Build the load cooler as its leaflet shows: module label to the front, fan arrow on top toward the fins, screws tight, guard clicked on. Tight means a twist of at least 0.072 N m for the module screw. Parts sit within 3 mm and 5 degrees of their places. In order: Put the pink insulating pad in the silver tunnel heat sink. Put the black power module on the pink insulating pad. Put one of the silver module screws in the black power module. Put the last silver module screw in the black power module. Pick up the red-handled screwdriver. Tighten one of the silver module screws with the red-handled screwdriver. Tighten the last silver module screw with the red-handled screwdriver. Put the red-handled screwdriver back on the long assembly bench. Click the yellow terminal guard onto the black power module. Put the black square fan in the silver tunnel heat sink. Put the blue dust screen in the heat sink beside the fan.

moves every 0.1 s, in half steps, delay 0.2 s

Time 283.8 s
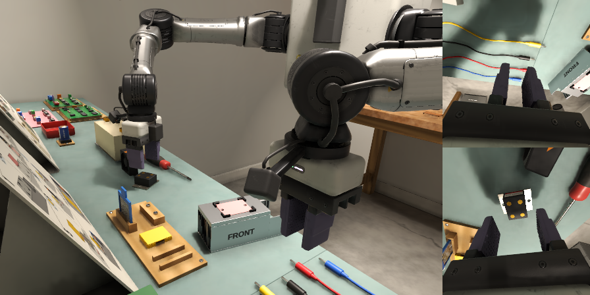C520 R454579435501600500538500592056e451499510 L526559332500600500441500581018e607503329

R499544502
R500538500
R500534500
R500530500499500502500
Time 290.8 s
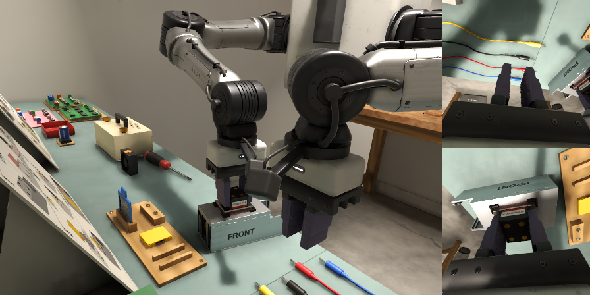C520 R508575381500600500408500460035e476503453 L526559332500600500441500581018e607503329

hold
hold
R500500500500500500516
hold
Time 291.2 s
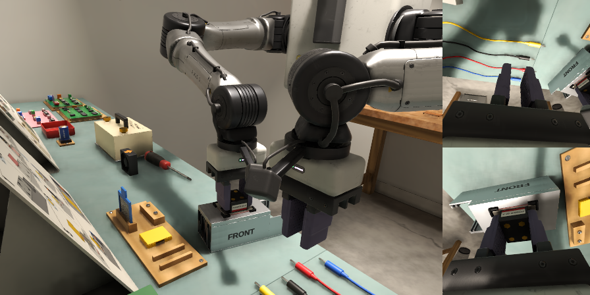C520 R508575381500600500408500460035e476503452 L526559332500600500441500581018e607503329

hold
hold
hold
hold
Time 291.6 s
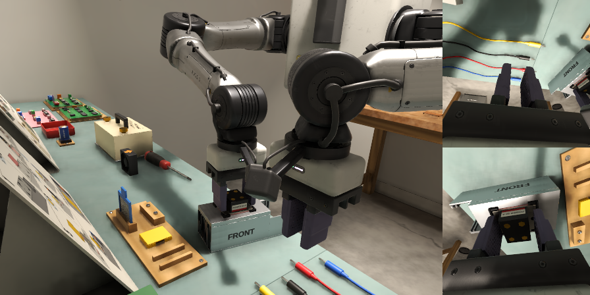C520 R508575381500600500408500460051e476503452 L526559332500600500441500581018e607503329

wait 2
R500476500
R498452503500500500506e494466505 L496500502
R492442514500506500500e486456515 L480504517
R483452530500514500500 L461508536
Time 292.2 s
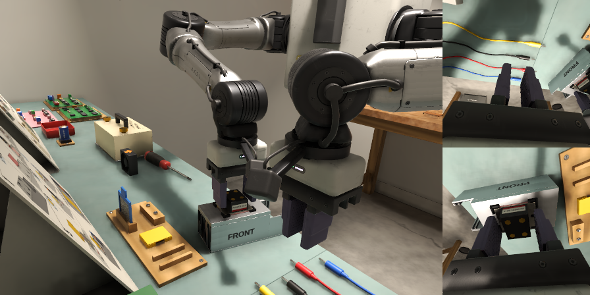C520 R508570381500600500408500460051e476500453 L526559333500600500441500581018e606503329

R469470554500524500500 L442512557
R460488573500532500500 L428512569
R454500581500536500500 L419514577e410508523
R455506584500538500500e456486575 L418516579e406506529
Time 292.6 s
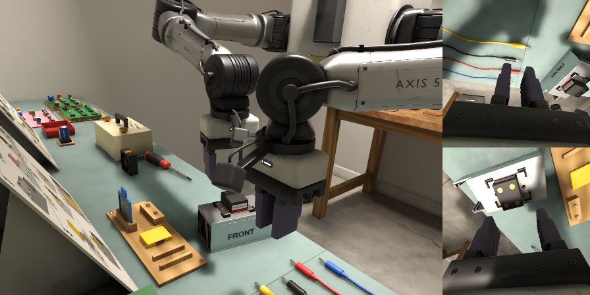C520 R502563391500600500403500476057e468494463 L514561343500600500441500581018e594505331

R453506585501540498500e461488576 L418516576
R453506585503540500500e462488584 L418514576
R453506585500538500500e466494585 L418516579
R453508585500538500500e471496586 L418516579
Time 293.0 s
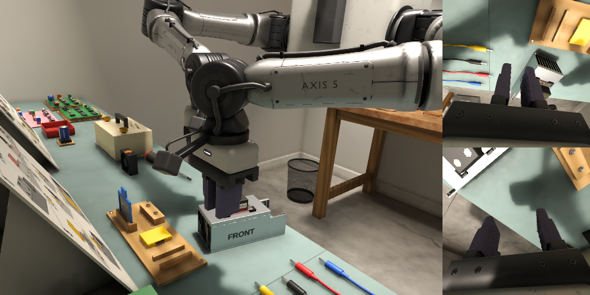C520 R490565411500600500400500508057e459491480 L494565361500600500441500581018e574507338

R453508585501538498500e475500586 L419516577
R452508584501538498500e479500592 L418514576
R453508585500540500500e484498591 L419514574
R453508585502540501500 L427518570
